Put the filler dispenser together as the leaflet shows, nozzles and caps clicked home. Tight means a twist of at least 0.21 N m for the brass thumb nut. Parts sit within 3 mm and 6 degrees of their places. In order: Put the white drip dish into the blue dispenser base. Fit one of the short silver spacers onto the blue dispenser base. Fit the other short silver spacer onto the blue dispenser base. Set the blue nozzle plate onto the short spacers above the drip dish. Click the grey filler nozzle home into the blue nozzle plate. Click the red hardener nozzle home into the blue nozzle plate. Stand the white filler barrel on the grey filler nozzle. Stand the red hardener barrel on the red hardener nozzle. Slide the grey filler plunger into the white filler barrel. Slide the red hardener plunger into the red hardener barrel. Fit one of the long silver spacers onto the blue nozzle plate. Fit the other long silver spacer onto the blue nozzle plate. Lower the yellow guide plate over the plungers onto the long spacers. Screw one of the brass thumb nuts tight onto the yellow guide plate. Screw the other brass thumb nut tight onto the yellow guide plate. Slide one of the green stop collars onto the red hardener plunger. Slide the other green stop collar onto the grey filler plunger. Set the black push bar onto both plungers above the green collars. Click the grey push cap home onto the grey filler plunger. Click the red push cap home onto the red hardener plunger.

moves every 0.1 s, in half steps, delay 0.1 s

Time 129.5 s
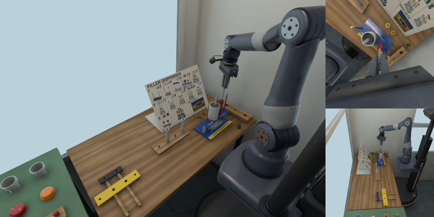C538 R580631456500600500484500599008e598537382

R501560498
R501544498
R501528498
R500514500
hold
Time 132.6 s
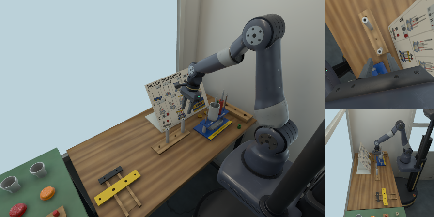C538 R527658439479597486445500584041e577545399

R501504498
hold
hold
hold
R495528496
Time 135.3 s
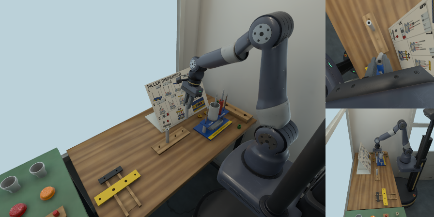C538 R529645440478597487445499583019e583541392

R573424529
R579430531
R581434532
R584434534
R582436533
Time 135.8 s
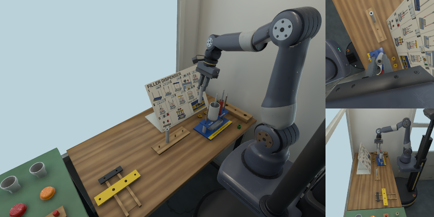C538 R549624448478597487445499583019e594537384

R582436533
R584438534
R584444534
R590464536
R592490538
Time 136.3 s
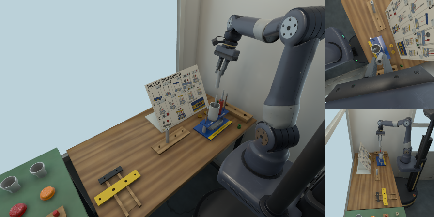C538 R574606458479597487445499583019e600537385

R575536530
R552572521
R527580510
R510566503
R503536500
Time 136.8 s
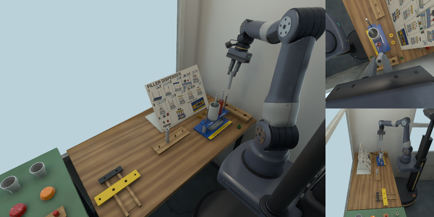C538 R589620464479597486445500583019e602539392

R500510500
hold
hold
R498508496500500500490
R496518495
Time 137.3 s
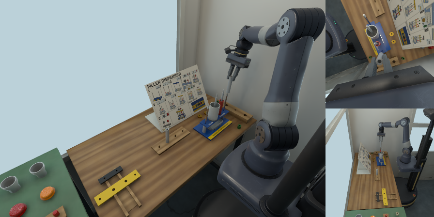C538 R589623464479597486445500583019e602539393

R497526498
R500534500
R500550500
R501564498
R501574498
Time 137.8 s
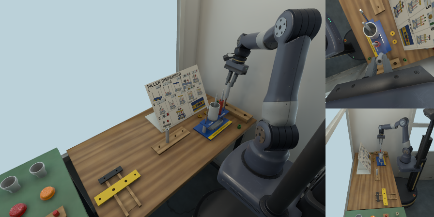C538 R589633464479597486445500583018e602540396

R500576500
R500572500
R500564497
R500550497
R498530499
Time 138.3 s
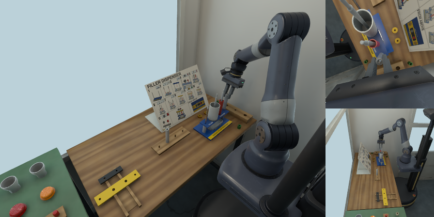C538 R589653464479597487445500583018e602544405

R498514499
hold
hold
R498500499500500500515
hold
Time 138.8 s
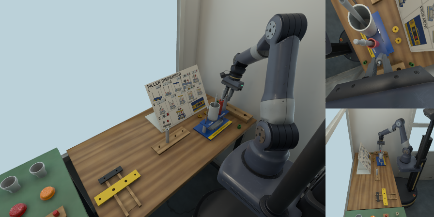C538 R589656464479597486445500583023e602545408

hold
hold
R504480501
R511450506
R509422504502500501508
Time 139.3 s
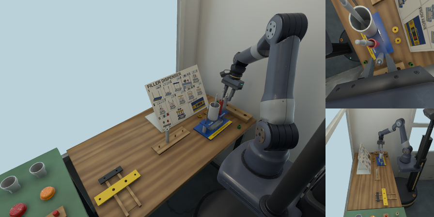C538 R589651465479597487445500583033e602544405

R502406501501500498500
R486402492504500495500
R466410482504500495500
R445426470504500495500
R427452461502500494500
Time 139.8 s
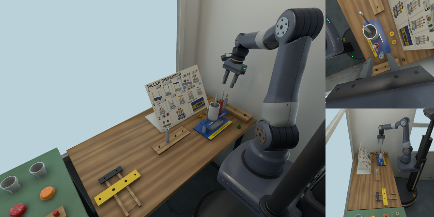C538 R585629462482598489445499584041e601539393

R416476456501500496500
R412496455502500497500
R410508454502500497500
R411516452502500497500
R413522453502500497500
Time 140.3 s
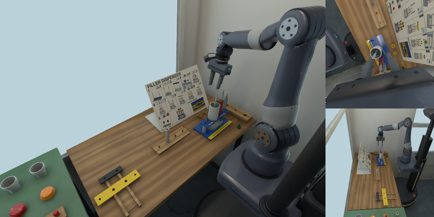C538 R562625450487599492445499584041e597537382

R414522454502500497500
R412522455502500497500
R412522455504500495500
R413524453504500495500
R411524452502500497500
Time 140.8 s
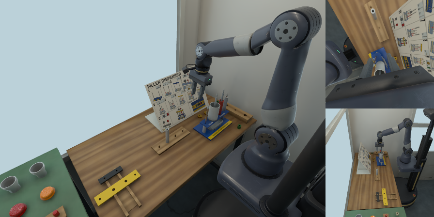C538 R538631437491600495445499584041e591537381

R412524455502500497500
R415526457502500497500
R418536457502498497500
R421544459502500497500
R428558462502500497500
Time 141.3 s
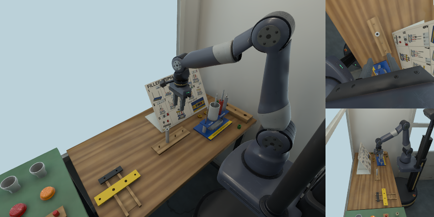C538 R512641424496600498445499583041e575541384

R438570467502500497500
R457574478502500497500
R477572488502500497500
R492554494
R500524497
